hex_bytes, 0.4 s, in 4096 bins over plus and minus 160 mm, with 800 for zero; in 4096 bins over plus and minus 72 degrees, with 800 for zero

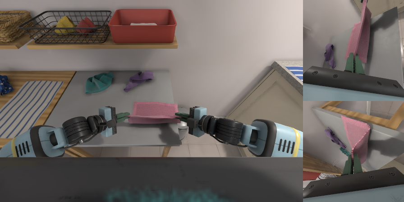R 125 474 284, -62 52 58, 0 75 -67, 4. L -117 474 286, 62 52 59, 0 74 -67, 3. Base. Head 0 52. Camera 580, 0 79 62, 100 0 0

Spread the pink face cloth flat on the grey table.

7F49D07E68408087CAF9180F9DA7E58437F782CF55800800800800800
